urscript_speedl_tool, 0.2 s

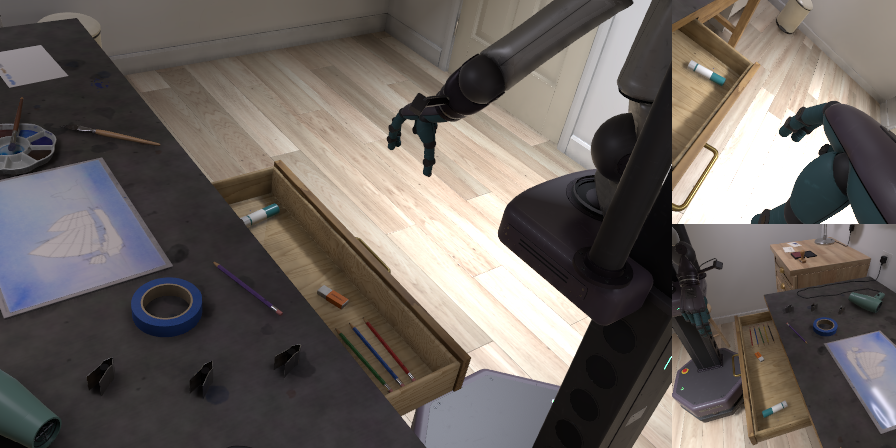R 212 701 1117, 0 100 0, -54 0 84, 85, tips 15 -4 124, 24 93 126, 6 98 125, -10 40 67, -21 39 60. Camera 1628, 7 62 78, 99 -11 0

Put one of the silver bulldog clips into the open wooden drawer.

speedl(in_tool([0.161, -0.093, 0.033, 0.00, -0.02, -0.09]), a=5)
rq_move(80)
set_thumb([0.000, 0.041, 0.002])
set_index([-0.001, -0.040, 0.002])
set_middle([0.000, -0.043, 0.000])
set_ring([0.000, 0.000, 0.000])
set_little([0.000, 0.000, 0.000])
